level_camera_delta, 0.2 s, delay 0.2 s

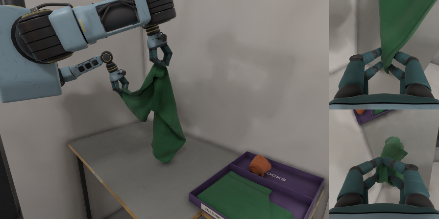R -7 35 890, 27 95 15, -84 31 -44, 0, tips 19 -9 128, 19 5 128, -19 8 129, -19 -10 130. L -259 202 1152, 31 93 17, -55 32 -77, 0, tips 19 10 129, 19 -7 128, -19 -8 129, -19 8 128. Base. Camera 574, -1 27 96, 100 3 0

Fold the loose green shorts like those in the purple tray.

R523496514504489492501t500512494i500481489m500477487r500524487 L506445535515509508499t500488495i500517491m500520489r500481490 B500500500
